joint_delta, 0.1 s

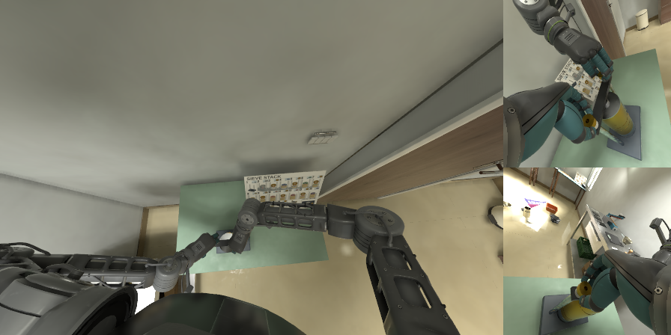R joints 54 13 -109 98 90 -62 -86, 170 46 1063, -2 2 -100, -97 23 2, 22, tips 12 27 124, 24 64 125, 6 63 124, -10 41 58. L joints -19 67 -69 133 -41 -48 75, 125 169 1063, 1 1 -100, -86 50 -1, 22, tips 15 -28 124, 24 -65 125, 6 -66 124, -10 -40 59. Torso joints 708. Base. Head 14 69. Camera 214 14 1847, 35 9 -93, 25 -97 0

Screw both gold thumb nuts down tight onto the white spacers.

R475587509579398633739485t506510498i499495499m500498500r500501499 L614561449497666681246485t501483496i499508498m500506498r500499499 B500500500
